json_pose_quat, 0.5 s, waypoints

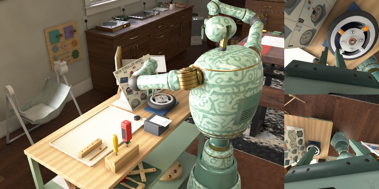R 408 -300 449, 0 0 -100, -74 -67 0, 110. L 503 148 119, 1 1 -100, -72 -69 -1, 23. Base. Camera -917 1149 1050, 74 -48 -47, -56 -83 -3
{"right": {"position": [0.408, -0.300, 0.449], "rotation": [0.001, -0.913, 0.407, 0.000], "gripper": 0.110}, "left": {"position": [0.503, 0.148, 0.119], "rotation": [0.006, -0.919, 0.394, -0.003], "gripper": 0.023}, "base": [0.000, 0.000, 0.000]}

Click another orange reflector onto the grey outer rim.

{"left": {"position": [0.430, 0.313, 0.117], "rotation": [0.004, -0.946, 0.324, 0.003]}}
